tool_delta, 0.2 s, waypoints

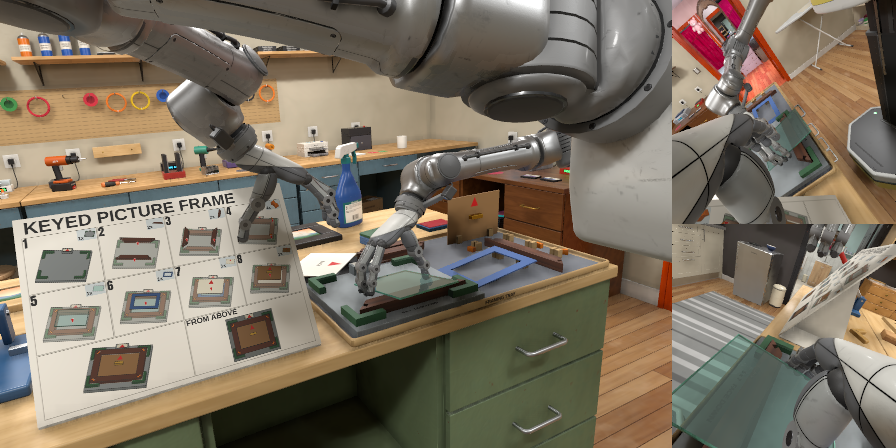R 101 358 832, 10 96 -26, -91 -2 -42, 104, tips 8 -20 128, 25 120 131, 7 119 132, -11 120 128. L -87 198 696, 0 100 0, -90 0 -43, 104, tips 7 24 126, 25 -126 126, 7 -127 126, -12 -127 123. Base. Camera 1266, -2 26 96, 100 7 0

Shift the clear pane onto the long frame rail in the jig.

R498500506500500500500t499517504i499484504m500493501r500496501 L500500500500500499499t500501500i501500499m500500500r500499500 B500500500
